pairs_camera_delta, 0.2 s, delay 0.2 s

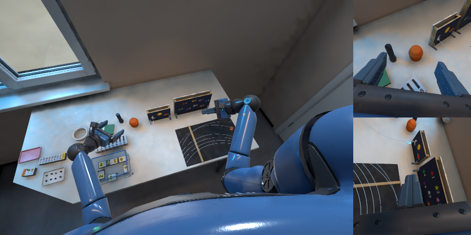R 147 -29 799, -73 13 67, -20 -98 -3, 0. L -338 55 828, 30 -39 87, 88 46 -10, 94. Base. Head -16 57. Camera 893, 0 -54 -84

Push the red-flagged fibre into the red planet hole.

R: position x=+22 y=-24 z=-7 rotation rx=-7.2 ry=+8.7 rz=+11.8 | L: position x=+0 y=+0 z=+0 | base forward=+0 left=+0 turn_left=+0.0 | head pan=+0.1 tilt=+0.0
